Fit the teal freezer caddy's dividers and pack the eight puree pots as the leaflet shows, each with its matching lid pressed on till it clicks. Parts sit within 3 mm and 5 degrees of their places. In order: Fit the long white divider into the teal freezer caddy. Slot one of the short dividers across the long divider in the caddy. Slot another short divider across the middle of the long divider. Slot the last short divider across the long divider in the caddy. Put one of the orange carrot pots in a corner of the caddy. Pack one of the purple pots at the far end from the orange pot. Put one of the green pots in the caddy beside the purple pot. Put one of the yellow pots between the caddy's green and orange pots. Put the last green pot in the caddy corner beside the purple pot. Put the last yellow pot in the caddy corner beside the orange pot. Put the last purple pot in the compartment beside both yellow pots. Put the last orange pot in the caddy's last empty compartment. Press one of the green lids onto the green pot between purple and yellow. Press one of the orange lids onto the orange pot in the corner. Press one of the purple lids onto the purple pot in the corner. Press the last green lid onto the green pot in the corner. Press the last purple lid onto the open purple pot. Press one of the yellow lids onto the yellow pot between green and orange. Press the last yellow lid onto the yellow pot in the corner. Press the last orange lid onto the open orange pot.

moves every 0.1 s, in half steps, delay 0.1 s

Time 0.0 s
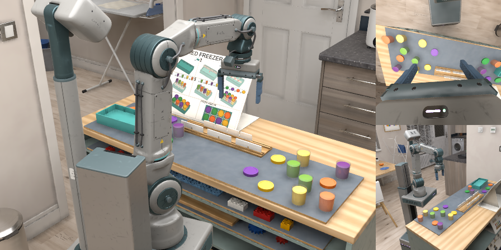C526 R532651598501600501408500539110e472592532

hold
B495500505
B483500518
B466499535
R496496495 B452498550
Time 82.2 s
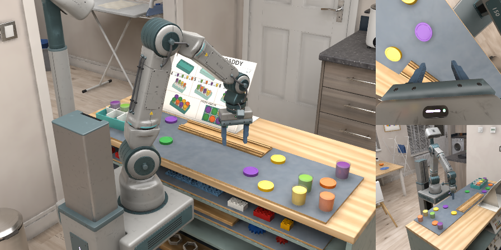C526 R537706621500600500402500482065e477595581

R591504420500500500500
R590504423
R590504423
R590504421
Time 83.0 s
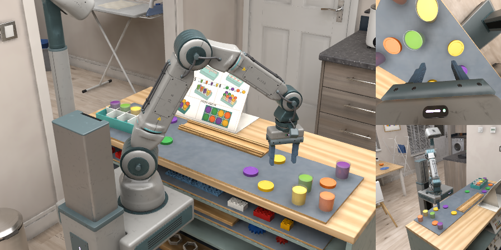C526 R574707588500600500402500482065e499604574

R571504438
R552504455
R529502476
hold
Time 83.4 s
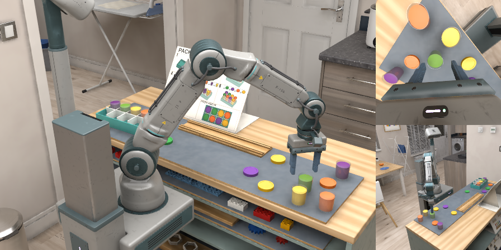C526 R585708578500600500402500482065e507609570

R500498500
hold
hold
hold
R502516505
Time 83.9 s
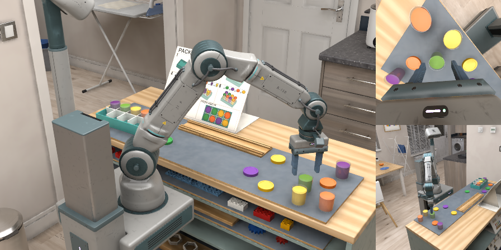C526 R586708578500600500402500482065e507609570

R507532510
R506542508
R503536503
R500522500
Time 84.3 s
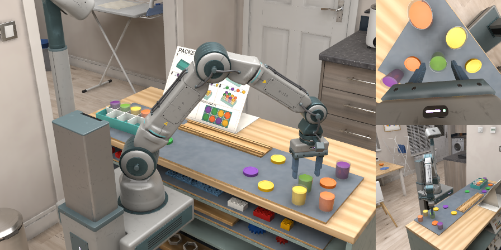C526 R586714579500600500402500482065e511611571

hold
hold
R498498501500500500469
hold
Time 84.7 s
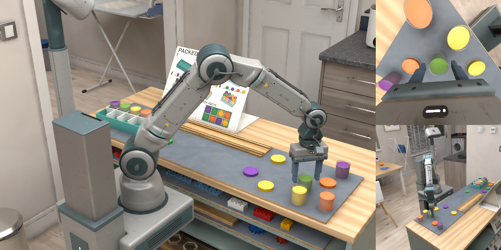C526 R587716579500600500402500482064e511612571

R500500500
hold
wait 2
R500492500
R495484502
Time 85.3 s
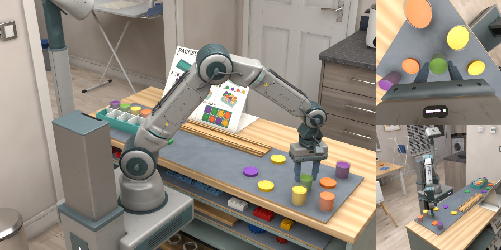C526 R586716579500600500402500482047e511612571

R470470522
R441464544
R419466560
R408478565
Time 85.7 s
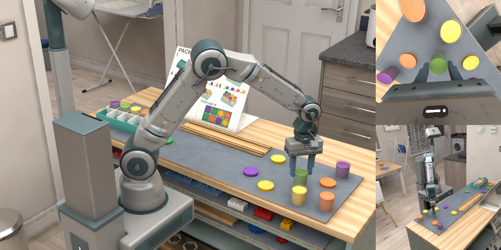C526 R579710585501600500402501483047e502605573

R405488566
R406488568
R406488568
R406488568
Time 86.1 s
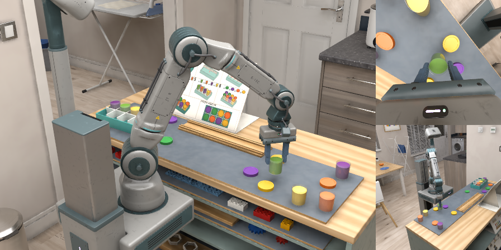C526 R560707599501600500402501482047e488599578

R406488568
R406488568
R406488568
R406488568
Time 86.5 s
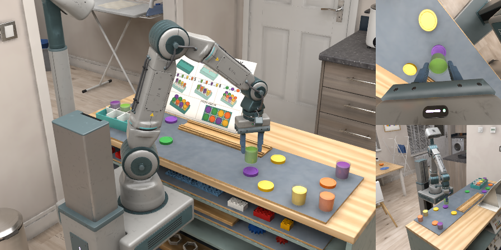C526 R540705613500600500402500482047e475595580

R406488568
R407488567
R407488567
R407488567
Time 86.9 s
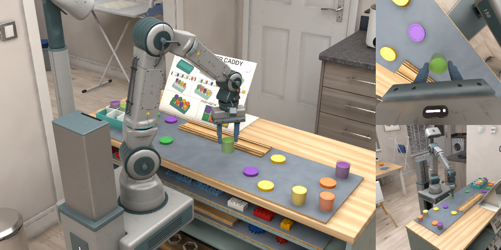C526 R521703627500600500402500482047e465593580

R406488568500500500500
R406488568
R406488568
R408488569
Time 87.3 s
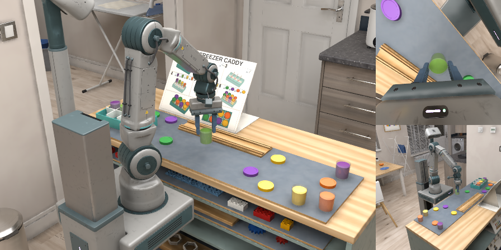C526 R502700641500600500402500483047e459593581

R408488569
R407490567
R406490568500500500500
R406488570
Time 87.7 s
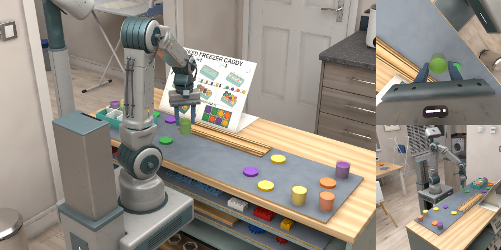C526 R483698655500600500402500483047e460593585

R408488569
R408488569
R408488569e525514552
R406488570
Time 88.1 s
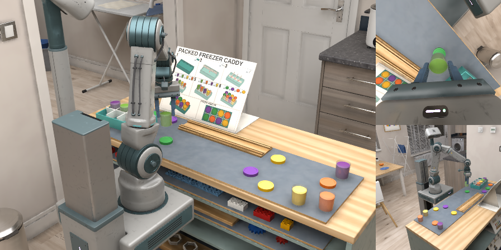C526 R463696670500600500402500483047e464595594

R406488568
R406490568502500499500
R406492568
R406492570
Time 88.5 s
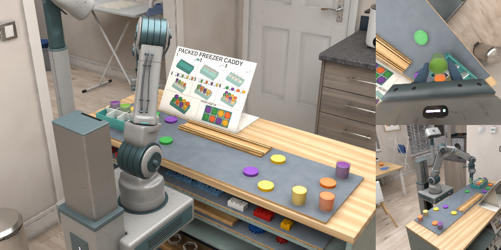C526 R444693684500600500401500483047e466600608

R406494570
R406498568
R406500568
R406500568
